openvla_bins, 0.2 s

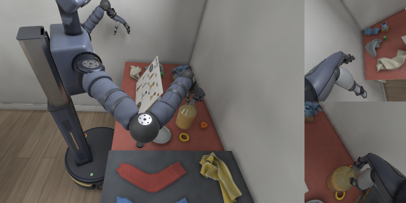R 212 -1 863, -8 72 69, 84 -31 43, 26, tips 15 28 124, 23 69 125, 4 70 125, -10 43 56, -22 42 51. L -246 -552 1266, -9 72 69, -90 24 -36, 96, tips 15 12 123, 21 -106 124, 4 -106 125, -13 -107 122, -28 -104 102. Base. Camera 1572, 8 -72 -69

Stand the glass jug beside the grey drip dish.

121 136 118 128 128 128 29 128 128 128 128 128 128 128 128 128 128 128 128 128 128 128 128 128 128 128 128 128 255 128 128 128 128 128 128 128 128 128 128 128 128 128 128 128 128 128 128
